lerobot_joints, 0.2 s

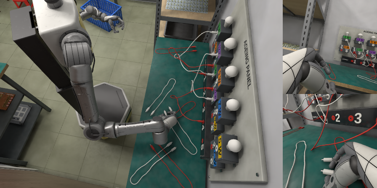R joints -16 33 24 100 83 -68 -6, 413 -481 804, 4 67 -74, 100 -7 0, 11, tips 17 32 122, 18 70 123, 7 47 80, -11 43 71. L joints -31 21 4 140 83 -48 -7, 359 186 940, 17 -84 -52, -90 8 -43, 11, tips 17 -32 122, 18 -70 124, 7 -47 80, -11 -44 71. Torso joints 796. Base. Camera 142 -787 1868, 15 42 -90, 92 -38 -2
{"right_j1.pos": -15.6, "right_j2.pos": 33.1, "right_j3.pos": 23.5, "right_j4.pos": 100.3, "right_j5.pos": 82.6, "right_j6.pos": -67.9, "right_j7.pos": -6.0, "right_grip.pos": 10, "right_thumb_x.pos": 16.6, "right_thumb_y.pos": 31.9, "right_thumb_z.pos": 121.8, "right_index_x.pos": 18.1, "right_index_y.pos": 70.1, "right_index_z.pos": 123.3, "right_middle_x.pos": 6.6, "right_middle_y.pos": 47.2, "right_middle_z.pos": 79.9, "right_ring_x.pos": -11.0, "right_ring_y.pos": 43.1, "right_ring_z.pos": 70.8, "left_j1.pos": -30.9, "left_j2.pos": 20.7, "left_j3.pos": 4.0, "left_j4.pos": 139.7, "left_j5.pos": 82.7, "left_j6.pos": -48.4, "left_j7.pos": -7.2, "left_grip.pos": 10, "left_thumb_x.pos": 16.5, "left_thumb_y.pos": -31.6, "left_thumb_z.pos": 122.2, "left_index_x.pos": 17.8, "left_index_y.pos": -70.2, "left_index_z.pos": 123.9, "left_middle_x.pos": 7.1, "left_middle_y.pos": -47.1, "left_middle_z.pos": 79.6, "left_ring_x.pos": -10.8, "left_ring_y.pos": -43.9, "left_ring_z.pos": 70.9, "t1.pos": 796.3, "forward.pos": 0.0, "left.pos": 0.0, "turn_left.pos": 0.0}

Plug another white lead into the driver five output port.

{"right_j1.pos": -15.5, "right_j2.pos": 33.0, "right_j3.pos": 23.5, "right_j4.pos": 100.0, "right_j5.pos": 82.6, "right_j6.pos": -67.9, "right_j7.pos": -6.1, "right_grip.pos": 9, "right_thumb_x.pos": 16.7, "right_thumb_y.pos": 32.9, "right_thumb_z.pos": 121.8, "right_index_x.pos": 18.0, "right_index_y.pos": 69.9, "right_index_z.pos": 123.2, "right_middle_x.pos": 6.5, "right_middle_y.pos": 47.6, "right_middle_z.pos": 80.5, "right_ring_x.pos": -11.0, "right_ring_y.pos": 43.1, "right_ring_z.pos": 70.9, "left_j1.pos": -30.9, "left_j2.pos": 20.7, "left_j3.pos": 3.9, "left_j4.pos": 139.8, "left_j5.pos": 82.6, "left_j6.pos": -48.4, "left_j7.pos": -7.1, "left_grip.pos": 11, "left_thumb_x.pos": 16.1, "left_thumb_y.pos": -31.8, "left_thumb_z.pos": 122.2, "left_index_x.pos": 17.9, "left_index_y.pos": -70.5, "left_index_z.pos": 123.0, "left_middle_x.pos": 7.1, "left_middle_y.pos": -47.2, "left_middle_z.pos": 79.8, "left_ring_x.pos": -10.8, "left_ring_y.pos": -44.0, "left_ring_z.pos": 70.8, "t1.pos": 796.1, "forward.pos": 0.2, "left.pos": -0.1, "turn_left.pos": 0.0}
